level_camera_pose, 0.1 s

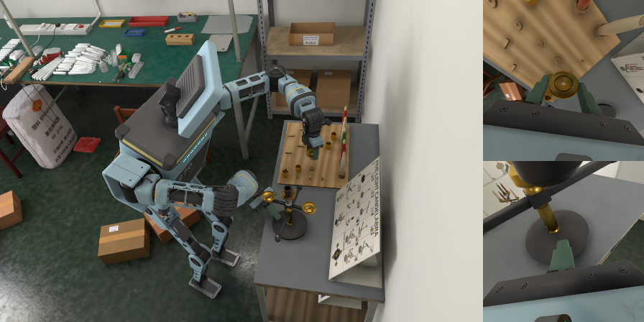R -18 1413 955, 59 53 -61, -72 1 -69, 0. L 158 1293 1202, 0 100 0, 31 0 -95, 55. Base. Camera 1445, -9 73 67, 99 12 0
R496853489559553439428501431000 L540823551500600500531500405055 B500500500

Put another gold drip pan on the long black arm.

R496854488559554439428501431000 L537820538500600500528500404042
